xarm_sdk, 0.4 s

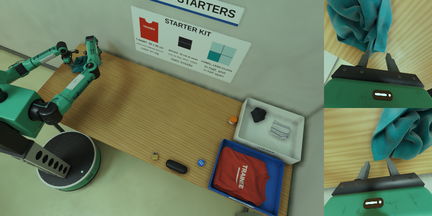R 792 -148 891, 0 1 -100, 16 99 1, 51. L 654 25 897, 0 0 -100, -94 -33 0, 49. Base. Camera -299 -999 2303, 47 10 -88, 26 -97 3
right.set_servo_cartesian([792.4, -148.0, 891.0, 179.3, 0.1, 170.8])
right.set_gripper_position(391)
left.set_servo_cartesian([653.7, 25.0, 897.2, -179.8, -0.3, -70.6])
left.set_gripper_position(380)
base.move(0.0, 0.0, 0.0)

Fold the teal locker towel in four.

right.set_servo_cartesian([792.7, -148.6, 886.0, 179.3, 0.1, 170.8])
left.set_servo_cartesian([652.8, 23.7, 892.2, -179.8, -0.2, -70.1])
base.move(0.0, 0.1, 0.0)
